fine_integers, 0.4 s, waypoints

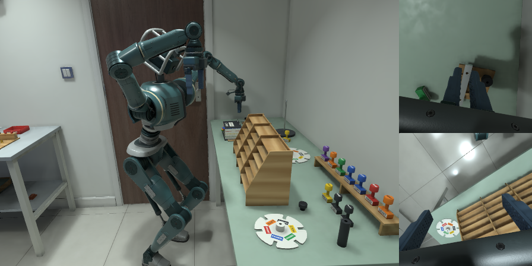R 356 -323 423, 0 0 -100, 0 100 0, 110. L 341 585 96, 1 0 -100, 4 100 0, 14. Base. Camera 724 -1258 594, -34 88 -33, 94 35 -4
35642,-32270,42266,-7,-31412,-3,11000,34074,58454,9629,584,31297,-40,1394,0,0,0

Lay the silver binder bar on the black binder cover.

35641,-32269,41466,-2,-31417,-1,11000,34072,58454,8829,582,31285,-42,1394,13,-5,5
